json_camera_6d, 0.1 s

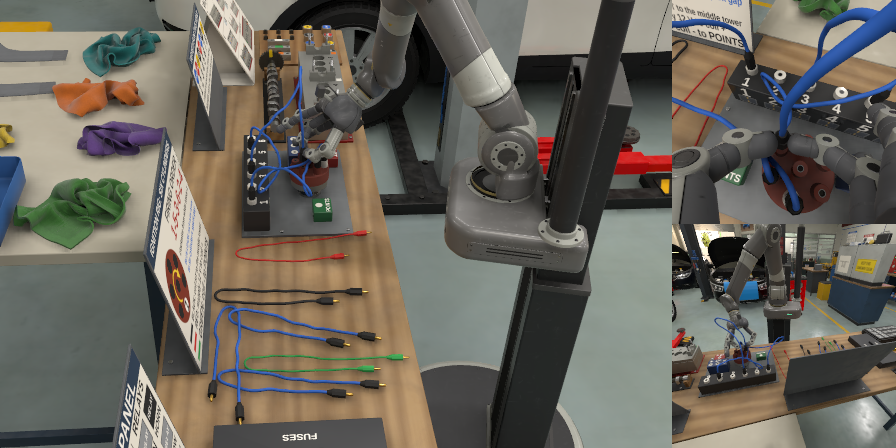R -79 -174 1963, -70 69 18, -36 -56 75, 9, tips 0 -18 158, 30 95 176, 0 14 161, -30 94 177. Base. Camera 1171, 3 -80 -60
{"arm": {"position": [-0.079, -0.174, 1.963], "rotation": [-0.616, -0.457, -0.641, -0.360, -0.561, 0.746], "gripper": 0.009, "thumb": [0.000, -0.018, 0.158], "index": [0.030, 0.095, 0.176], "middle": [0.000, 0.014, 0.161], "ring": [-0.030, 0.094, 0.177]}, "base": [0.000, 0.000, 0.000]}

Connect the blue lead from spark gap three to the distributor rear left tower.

{"arm": {"position": [-0.077, -0.170, 1.967], "rotation": [-0.615, -0.456, -0.643, -0.362, -0.561, 0.745], "gripper": 0.000, "thumb": [0.000, -0.002, 0.149], "index": [0.030, 0.094, 0.176], "middle": [0.000, -0.012, 0.143], "ring": [-0.030, 0.094, 0.177]}, "base": [0.000, 0.000, 0.000]}
